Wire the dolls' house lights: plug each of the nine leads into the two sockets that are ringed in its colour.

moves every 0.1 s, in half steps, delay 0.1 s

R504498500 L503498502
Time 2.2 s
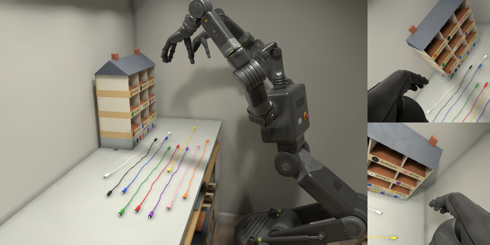C517 R523535681500600500418500557096t515488623i521606624m504606625r487607622l472604602e603530697 L498530570500600500582500443096t515512623i521394624m504394625r487393622l472396602e562540537

Rm500498500
Ri498500500m500481499r500489501l500498501
Ri496500500m500456485r500458494l502476507
Ri495500500m502446462r502437467l506446496
Rm502461457r503451448l507440468
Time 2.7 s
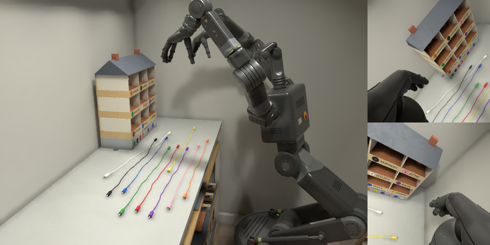C517 R523535681500600500418500557080t515488623i517606624m504560608r488560612l474575609e603530697 L498530570500600500582500443096t515512623i521394624m504394625r487393622l472396602e562540537

Ri498500500m502484470l505463455
Rl501490466
Rm500499494
Rm500500496r500500498l500502495
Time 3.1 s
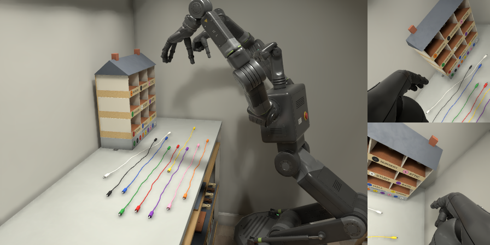C517 R523535681500600500418500557072t515488623i515605624m506544578r490539571l478538564e603530696 L498530570500600500582500443096t515512623i521394624m504394625r487393622l472396602e562540537

Rm500500497r500501496l501501497 Lm500502500
Rr500501496 Li498500500m500519499r500511501l500502501
Rr500500498l500500499 Li496500500m500544485r500542494l502524507
Rr500500499 Li495500500m502554462r502563467l506554496
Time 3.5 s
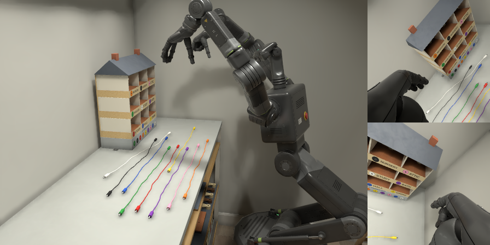C517 R523535681500600500418500557072t515488623i515606624m506544574r490540567l479539560e603530696 L498530570500600500582500443091t515512623i519394624m504418622r487411622l472403606e562540537

Lm502539457r503549448l507560468
Li498500500m502516470l505537455
Ll501510466
Lm500501494
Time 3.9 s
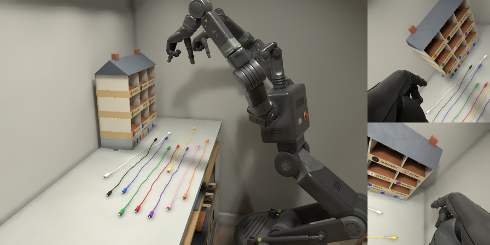C517 R523535681500600500418500557072t515488623i515606624m506544574r490540566l479539560e603530696 L498530570500600500582500443072t515512623i516395624m506456579r490460572l479463569e562540537

Li500501500m500500496r500499495l500499494
L488514509496500502500t500494502i500506502m500500497
L466540522491498504500t500489501i500511501
L444570533487498506500t500489501i500515498r500500499
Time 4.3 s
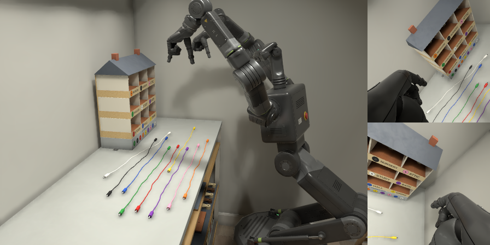C517 R523535681500600500418500557072t515488623i515606624m506544574r490540566l479539560e603530696 L496532571499600498582500443067t515509624i515398625m506456575r490459566l479461560e561542536

L432590537488498509500t500490499i500511495
L432606537491500508500t500491495i500510488
L440612537495504509500t500489489i501511485
L450620538500506507500t501488484i501511488
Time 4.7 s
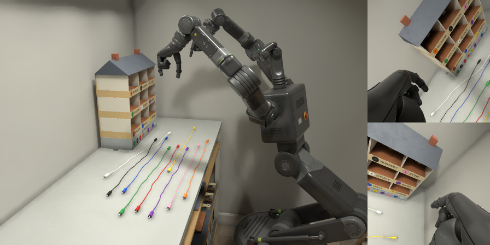C517 R523536681500600500418500557072t515488623i515606624m506544574r490540566l479539560e603530696 L483551577494599490583499444042t515494622i516417616m506456574r490460566l479461560e555550532

L461622540506508506500t501491487i501510494
R503498502 L474620545514510504500t501489493i501509499
L485620554522512501500t500490497i500505500
L497612565529512498500t501489499i501505500
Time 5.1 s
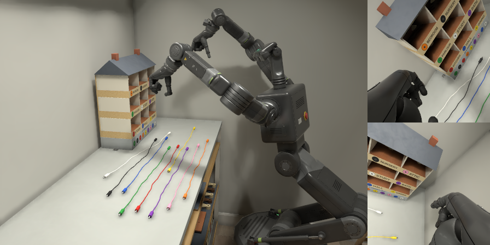C517 R523535681500600500418500557072t515488623i515606624m506544574r490540566l479539560e603530697 L475576586491600497579505439022t517480607i517430608m506456574r490460566l479461560e548569527

L504604576535512495500t500498499i501503499
L512588595539514492500t500493497i502512495m500500497r500500498l500499498
L518572609541514489500t500503500i500502500m501500500r500501500l500499500
L518548601536512486500t500499501m500500501r500500501e473574523
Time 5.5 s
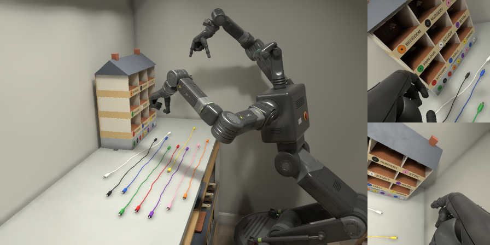C517 R522536681500600500418500557072t515488623i515606624m506544574r490540566l479539560e603530697 L476597606497597525574519435009t517471605i518439605m506456573r490460565l478461559e540594528

L514526580526508487500t501496499i501503500m500500501r499500500l501500500e468572532
L511508564519506490500t501486495i502513494m500500497r500500497l501500497
L509506556514506492500t500499500i499500500m500500501r500499500l500501500
L508508558515504490500t500505502i499492503m500500501r500500501
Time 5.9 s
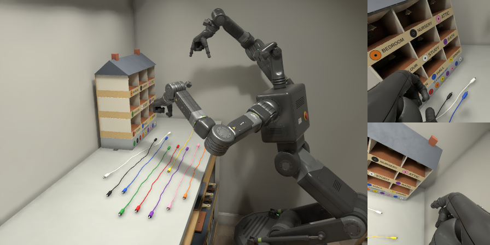C517 R523535681500600500418500557072t515488623i515606624m506544574r490540566l479539560e603530697 L478602621506592539572523434000t518464603i519444604m507457572r490460564l479461558e534605535

L504510581518502485500t500507503r500500502l500500502
L500516608520496477500
L476536611514482471500
L451558589505466468500
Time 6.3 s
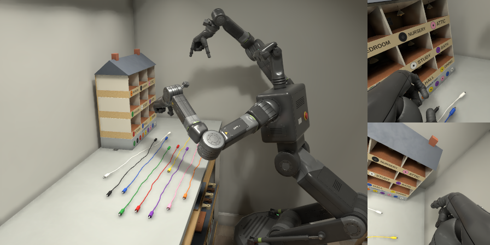C517 R523536681500600500418500557072t515488623i515606624m506544574r490540566l479539560e603530697 L477606640517585550577520440010t518471606i518435608m506457574r490460566l479461560e524615549

L430578541496454470500
L424590496491448476500
L431596467490454485500
L451598465492466491500
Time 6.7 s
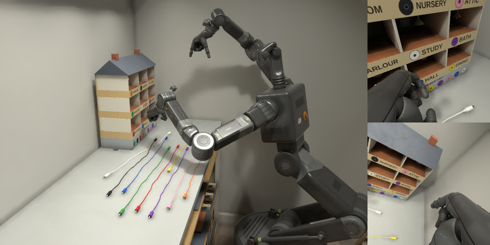C517 R523535681500600500418500557072t515488623i515606624m506544574r490540566l479539560e603530696 L463623644516584552594503466011t518471606i518435608m506457574r490460566l479461560e522619555

L473594480493480496500
L492578498497490498500
L501546505
hold
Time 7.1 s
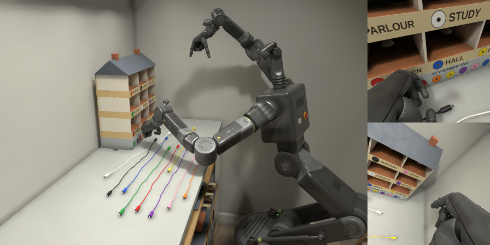C517 R523536681500600500418500557072t515488623i515606624m506544574r490540566l479539560e603530697 L459639642514585551597499475011t518471606i518435608m506457574r490460566l479461560e525624554

hold
hold
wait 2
L504494500
hold
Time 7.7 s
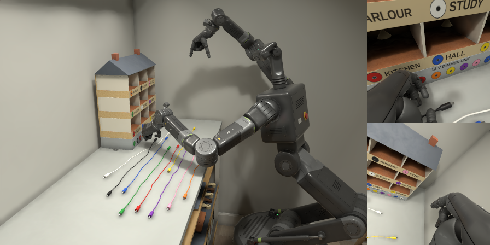C517 R523535681500600500418500557072t515488623i515606624m506544574r490540566l479539560e603530697 L459639642513585551597500475011t518471606i518435608m506457574r490460566l479461560e525624553

hold
hold
L509510521499498502500
L512524539499494502500
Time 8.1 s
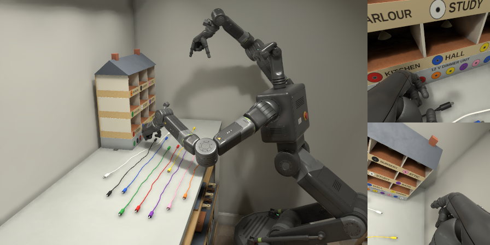C517 R523535681500600500418500557072t515488623i515606624m506544574r490540566l479539560e603530697 L460639642513585551597500475011t518471606i518435608m506457574r490460566l479461560e525624554

L513534545500494500500
L511534534502496501500
L506530517
L506524506
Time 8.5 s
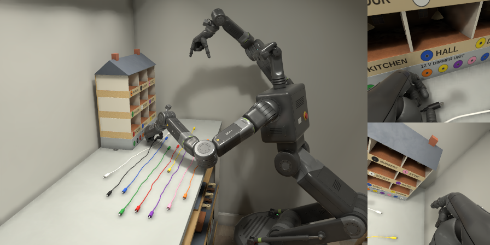C517 R523536682500600500418500557072t515488623i515606624m506544574r490540566l479539560e603530697 L461646649511585552598500478011t518471606i518435608m506457574r490460566l479461560e525629558

L503512502500498500500
hold
hold
Li499500500
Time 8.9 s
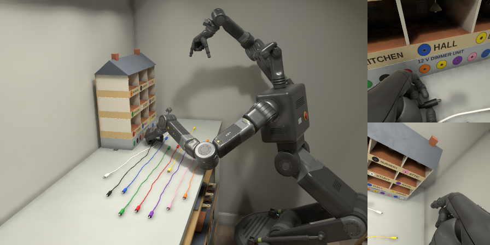C517 R523535681500600500418500557072t515488623i515606624m506544574r490540566l479539560e603530696 L461648649511585552598501479010t518471606i518435608m506457574r490460566l479461560e526630558

hold
Lt499495500i500505500
L503502499
hold
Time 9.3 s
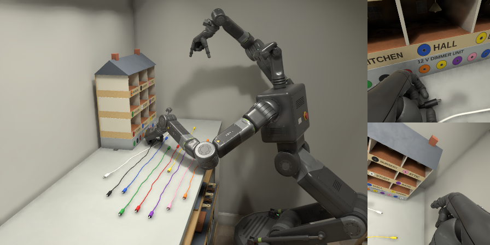C517 R523536681500600500418500557072t515488623i515606624m506544574r490540566l479539560e603530696 L461648650510585552598501479007t518469606i518437607m506457574r490460566l479461560e526630558

Li501505500
hold
Lt500498500i501504500
Lt500497499i500504498
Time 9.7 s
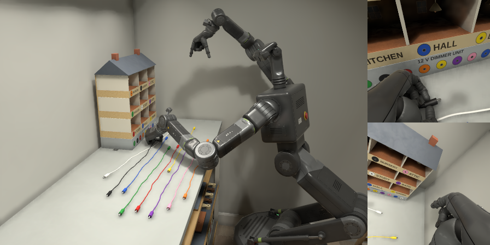C517 R523536681500600500418500557072t515488623i515606624m506544574r490540566l479539560e603530696 L461648650511585552598501479002t518466606i519442608m506457574r490460566l479461560e526630558

Lt501486493i502514492m500500498r500500497l500500498
Lt503476485i505522484m500500497l501500497
Lt503474482i505524481m500500497r500500497
L504490500m500500497r500500497l501499497
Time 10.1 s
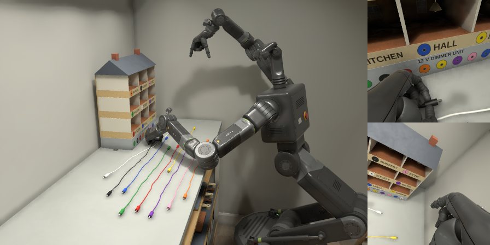C517 R523536681500600500418500557072t515488623i515606624m506544574r490540566l479539560e603530696 L461648650511585552598501479000t518465606i519444608m506456572r490460564l479461557e526630558

L510474499t504474481i506525480m500500497r500500497
L516456493500492500500t504476483i506524482m500500497r500500497l500500498
L523448483501476498500t503480487i505520486m500500497r500500497l500500498
L521452475499458497500t502484490i504517489m500500497l500500498
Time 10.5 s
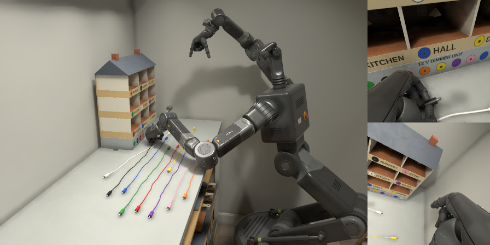C517 R523535681500600500418500557072t515488623i515606624m506544574r490540566l479539560e603530696 L464641648507585553599500486000t518464606i519444608m507456567r490460560l479460554e525628556

L513464473500446496500t501487492i503514491m500500497r500499497l500499498
L504470472500440496500t502484490i504516489m500500497l500499498
L502474473501440494500t502481488i504519487l500499498e488498521
L502474473501440494500t503479486i505521485m500499498r499499499
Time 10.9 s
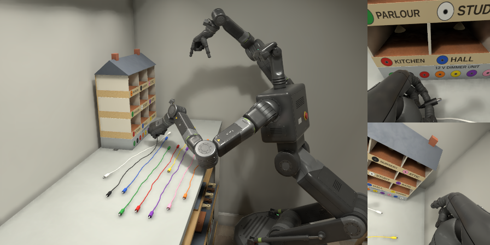C517 R523535681500600500418500557072t515488623i515606624m506544574r490540566l479539560e603530696 L464636643492584553598497520000t518464606i519444608m507456564r490459557l478459552e524627558

L502476473500438496500t503476483i505523482l500499499
L501476475500438496500t504474481i506524480r500498499
L497478477500438493500
L493482480501440494500
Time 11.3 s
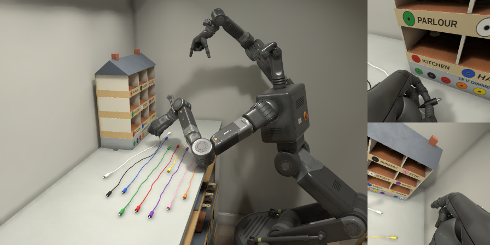C517 R523535681500600500418500557072t515488623i515606624m506544574r490540566l479539560e603530696 L463631637472584545578493562000t518464606i519444608m507455562r490457556l478458551e521628566

L491490483501442494500e480494555
L488498489502444492500e471454527
L482504492505444491500t503477483i505523482e462410506
L473514487507442492500t503480487i505520486m500499499r499499499l500500499e467404504
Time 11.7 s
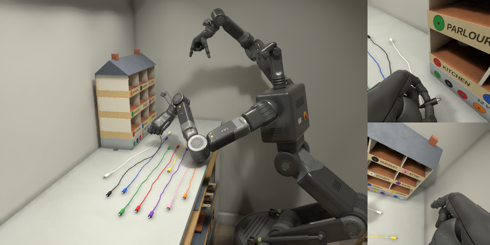C517 R523536681500600500418500557072t515488623i515606624m506544574r490540566l479539560e603530696 L460631634460585534548488587000t518464606i519444608m507455562r490457556l478458551e515619573

L463532488507446492500t502482489i504518488e479448525
L458546497506456494500t503479486i505520485e490492541
L460556505503476495500t502481488i504519487e497516537
L468548507t503479486i505520485m500500501l501500501e501516522
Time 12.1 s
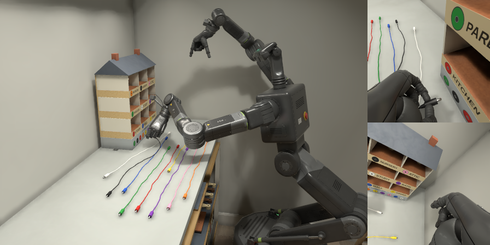C517 R523536681500600500418500557072t515488623i515606624m506544574r490540566l479539560e603530696 L452638632455586525520483596000t518464606i519444608m507454562r490456555l478458550e512614579

L485528503t503477484i505522483
Lt504476482i506523481
Lt503479486i505520485m500500499
Lt502483490i504517489m500500498r500500499l500499499
